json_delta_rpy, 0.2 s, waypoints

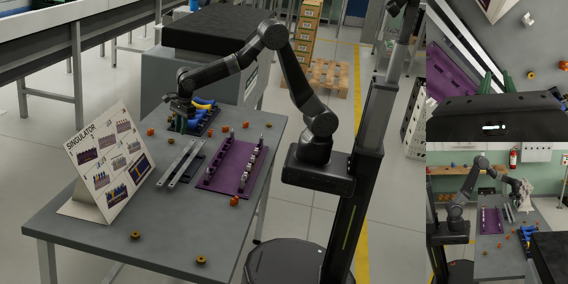R 605 203 132, 3 6 -100, 86 -52 -1, 26. Base. Camera 82 1790 916, 21 -87 -44, -96 -28 9

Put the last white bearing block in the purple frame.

{"arm": {"position": {"x": 45.0, "y": 16.6, "z": 0.0}, "rotation": {"roll": 0.9, "pitch": -1.0, "yaw": 9.0}}}
